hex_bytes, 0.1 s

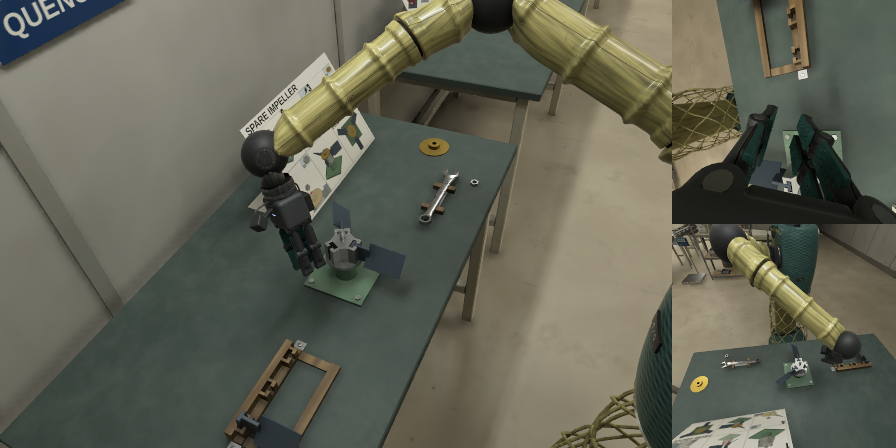R -123 770 698, 24 92 -32, -53 40 75, 29. Camera 949, -6 69 72, 100 8 0

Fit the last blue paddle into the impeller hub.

8B371F8A882490A967BDE
